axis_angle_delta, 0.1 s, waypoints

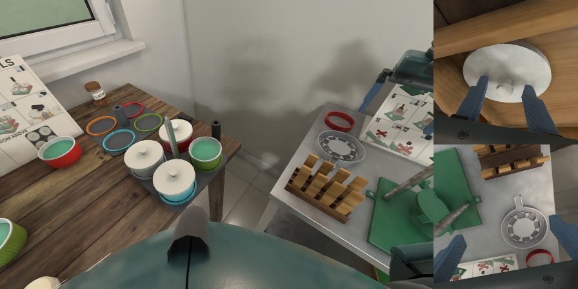R 369 -430 248, 0 0 -100, 70 71 0, 110. L 262 808 38, -12 41 -91, -96 -28 0, 45. Base. Camera 108 -9 492, 67 -7 -74, -11 -99 0

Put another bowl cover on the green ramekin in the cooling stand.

right rotation: 0.83 0.55 0.05 0.5
left position: 0.0 0.0 0.0; rotation: -0.66 -0.25 -0.71 0.3
base: 0.0 0.0 0.0
